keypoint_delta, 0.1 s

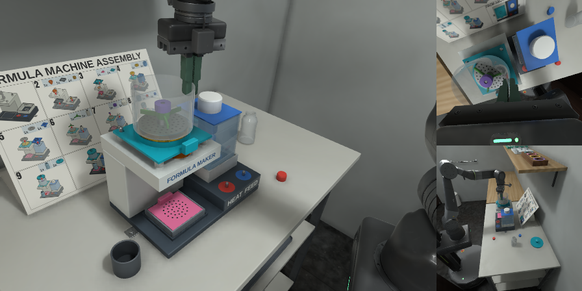R -33 221 539, 0 100 0, 83 0 56, 3. Base. Camera 516, 5 54 84, 100 -9 0

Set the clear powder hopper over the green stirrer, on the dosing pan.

R500504499503499503496499498 B500500500
